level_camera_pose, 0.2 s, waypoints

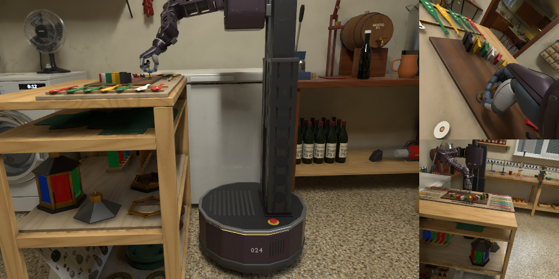R -256 67 1294, -4 99 -11, -89 -9 -45, 0, tips 15 29 91, 17 42 92, 5 37 56, -8 34 51, -18 34 46. Base. Camera 944, -1 27 96, 100 2 0
R436517573496599489411491455000t500500500i500500500m500500500r500500500l500500500 B500500500

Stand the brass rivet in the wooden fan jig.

R436517574t501503498i500497497
